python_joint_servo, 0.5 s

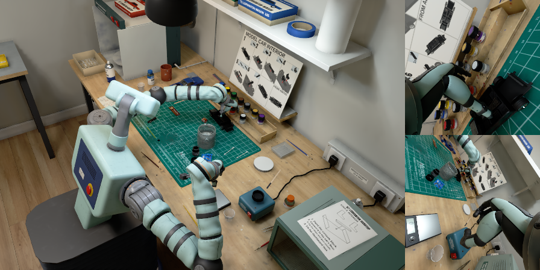R joints 25 83 56 139 138 -113 56, 398 -303 985, 27 -6 -96, 81 55 20, 20, tips 14 17 91, 14 62 91, 5 36 62. L joints 110 37 -67 55 80 -85 56, 787 119 848, 6 25 -97, -99 17 -2, 60, tips 13 10 104, 13 -88 104, 5 -37 64. Torso joints 74. Base. Camera -122 -918 1889, 44 61 -66, 83 -56 3
right.servo_j([0.445, 1.444, 0.976, 2.429, 2.411, -1.980, 0.985])
right.gripper.move(0.020)
right.move_thumb(0.014, 0.017, 0.091)
right.move_index(0.014, 0.062, 0.091)
right.move_middle(0.005, 0.036, 0.062)
left.servo_j([1.917, 0.647, -1.166, 0.968, 1.403, -1.483, 0.973])
left.gripper.move(0.060)
left.move_thumb(0.013, 0.010, 0.104)
left.move_index(0.013, -0.088, 0.104)
left.move_middle(0.005, -0.037, 0.064)
torso.move(0.074)
base.move(0.000, 0.000, 0.000)

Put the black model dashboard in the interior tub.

right.servo_j([0.445, 1.445, 0.978, 2.430, 2.412, -1.980, 0.987])
right.gripper.move(0.021)
right.move_thumb(0.014, 0.016, 0.091)
right.move_index(0.014, 0.063, 0.092)
left.servo_j([1.895, 0.779, -1.127, 1.168, 1.416, -1.474, 0.990])
left.gripper.move(0.040)
left.move_thumb(0.013, -0.002, 0.099)
left.move_index(0.013, -0.070, 0.091)
left.move_middle(0.005, -0.036, 0.062)
